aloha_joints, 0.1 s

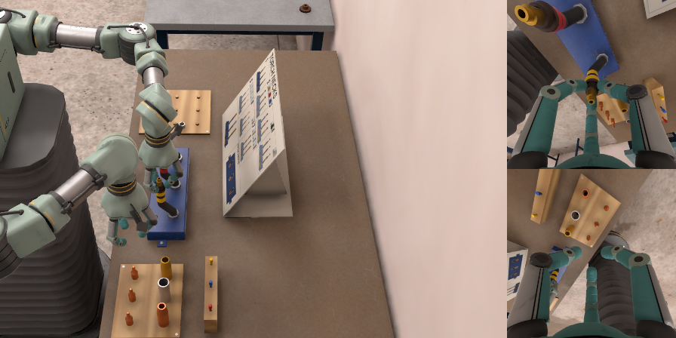R joints 112 63 -99 114 -116 117 11, 423 -338 258, 0 0 -100, -100 0 0, 34, tips 0 -26 147, 22 13 146, -22 13 146. L joints 90 -2 -88 80 -124 110 47, 466 -107 164, -4 -2 -100, 100 0 -4, 20, tips 0 19 146, 14 -8 146, -16 -9 146. Torso joints 333. Base. Camera 627 -1221 1375, 5 69 -72, 100 -3 3
[1.566, -0.043, -1.544, 1.395, -2.164, 1.926, 0.818, 0.14, 0.000, 0.019, 0.146, 0.014, -0.008, 0.146, -0.016, -0.009, 0.146, 1.956, 1.103, -1.736, 1.983, -2.029, 2.048, 0.192, 0.24, 0.000, -0.026, 0.147, 0.022, 0.013, 0.146, -0.022, 0.013, 0.146, 0.333, 0.000, 0.000, 0.000]

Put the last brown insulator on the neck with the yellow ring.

[1.616, -0.032, -1.527, 1.404, -2.134, 1.958, 0.802, 0.19, 0.000, 0.021, 0.146, 0.018, -0.010, 0.146, -0.019, -0.010, 0.146, 1.957, 1.103, -1.736, 1.985, -2.029, 2.048, 0.193, 0.24, 0.000, -0.025, 0.146, 0.022, 0.012, 0.146, -0.022, 0.013, 0.146, 0.333, 0.000, 0.000, 0.000]
